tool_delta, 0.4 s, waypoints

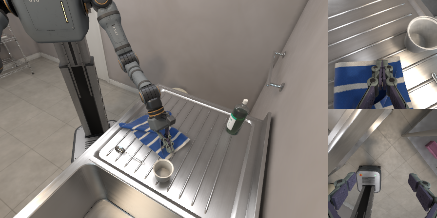R -541 435 279, 0 100 0, -96 0 -28, 106. L 52 579 415, 37 80 -47, -79 0 -62, 0. Camera 601, 3 67 75, 100 -5 0

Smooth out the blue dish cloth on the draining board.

R501500500 L511489512499500500501
